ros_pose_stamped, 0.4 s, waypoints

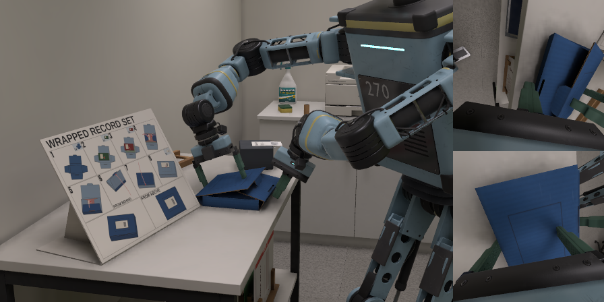R 431 -315 43, -28 22 -93, -71 61 36, 110. L 321 -196 21, 35 -29 -89, 68 -58 45, 0. Base. Camera 1131 1269 564, -40 -89 -24, -91 41 -1
right_pose: {position: {x: 0.4307, y: -0.3154, z: 0.0426}, orientation: {x: 0.411, y: -0.893, z: -0.162, w: 0.081}}
right_gripper: {position: 0.1100}
left_pose: {position: {x: 0.3211, y: -0.1961, z: 0.0211}, orientation: {x: 0.883, y: 0.407, z: 0.102, w: 0.209}}
left_gripper: {position: 0.0000}
base: {forward: 0.0000, left: 0.0000, turn_left: 0.000}

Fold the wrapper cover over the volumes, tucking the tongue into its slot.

right_pose: {position: {x: 0.4256, y: -0.3112, z: 0.0420}, orientation: {x: 0.413, y: -0.897, z: -0.141, w: 0.072}}
left_pose: {position: {x: 0.3331, y: -0.2069, z: 0.0268}, orientation: {x: 0.883, y: 0.407, z: 0.102, w: 0.210}}
base: {forward: 0.0000, left: 0.0000, turn_left: 0.001}
